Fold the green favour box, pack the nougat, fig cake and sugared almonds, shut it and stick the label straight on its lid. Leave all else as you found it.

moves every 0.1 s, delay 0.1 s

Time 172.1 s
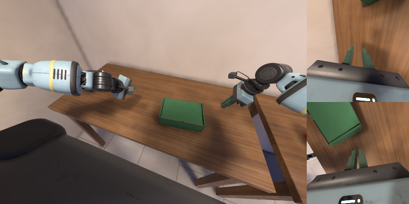C549 R590605335476596513547500588008e619552252 L470603365539571559459571442026e382538303 E520548

B500512503
R499500500 B500516504
B500519504
B500522505
B500525505
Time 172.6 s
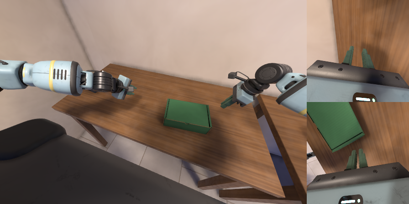C549 R590605335476596513547500588008e618551253 L471603365539571559459571442026e382538303 E520548

B500527506
B500529507
B500531507
B500534507
B500536508
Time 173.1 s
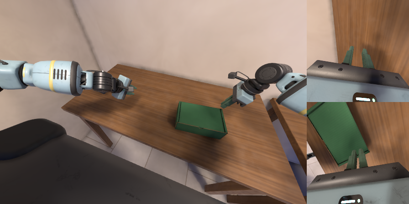C549 R589605335476596513547500588008e618551253 L470603365539571559459571442026e381538303 E520548

B500537508
B500538509
B499538509
B499538509
B500538508
